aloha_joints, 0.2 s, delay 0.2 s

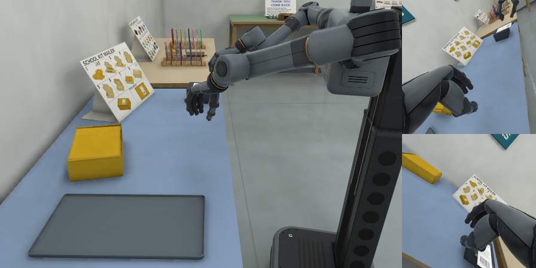R joints 42 90 -63 135 21 -44 78, 547 -204 1040, 26 5 -96, 94 19 27, 30, tips 17 23 123, 26 70 125, 6 70 125, -15 70 121. L joints 52 108 -66 133 89 -23 7, 510 271 1047, 11 -9 -99, -80 59 -14, 30, tips 17 -23 124, 26 -70 125, 6 -70 125, -15 -71 121. Torso joints 712. Base. Camera 296 1262 1470, 20 -87 -44, -98 -22 0
[0.915, 1.881, -1.159, 2.323, 1.554, -0.404, 0.126, 0.32, 0.017, -0.023, 0.124, 0.026, -0.070, 0.125, 0.006, -0.070, 0.125, -0.015, -0.071, 0.121, 0.737, 1.571, -1.100, 2.355, 0.368, -0.775, 1.367, 0.31, 0.017, 0.023, 0.123, 0.026, 0.070, 0.125, 0.006, 0.070, 0.125, -0.015, 0.070, 0.121, 0.712, 0.000, 0.000, 0.000]

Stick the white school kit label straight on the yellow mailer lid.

[0.915, 1.880, -1.159, 2.323, 1.549, -0.406, 0.130, 0.31, 0.017, -0.023, 0.124, 0.025, -0.070, 0.125, 0.006, -0.070, 0.125, -0.015, -0.070, 0.121, 0.376, 1.876, -0.906, 2.185, -0.274, -0.345, 1.998, 0.31, 0.017, 0.024, 0.124, 0.026, 0.070, 0.124, 0.006, 0.070, 0.124, -0.015, 0.071, 0.121, 0.712, 0.000, 0.000, 0.000]
